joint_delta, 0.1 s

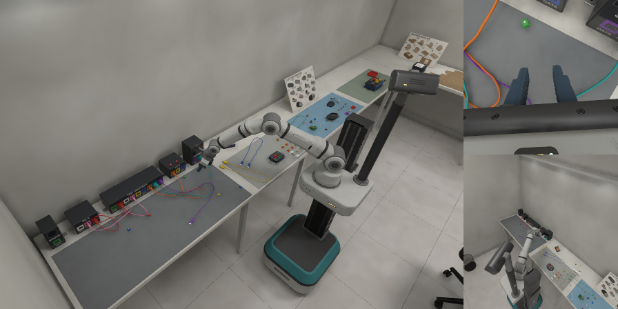R joints 58 61 71 -4 23 6, 465 -648 93, 21 -37 -90, -87 -50 1, 32. Torso joints 585. Base. Camera 1365 378 1419, -57 -49 -66, -68 73 6

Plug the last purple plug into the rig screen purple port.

R470494518615491303500 B500500500
